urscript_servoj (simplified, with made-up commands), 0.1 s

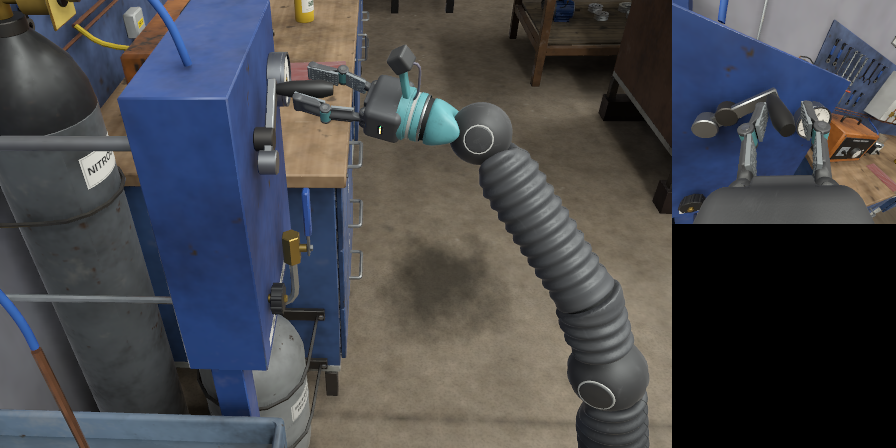R joints 10 9 34 26 41 -41, 621 -26 1355, 98 13 15, 6 -92 38, 43. Torso joints 148. Camera 242 635 1711, 37 -70 -61, -89 -45 -3
servoj([0.1673, 0.1552, 0.5968, 0.4583, 0.7170, -0.7102])
rq_move(140)
set_torso([0.148])

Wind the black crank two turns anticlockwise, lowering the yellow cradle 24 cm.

servoj([0.1744, 0.1433, 0.6294, 0.5172, 0.6855, -0.2630])
rq_move(142)
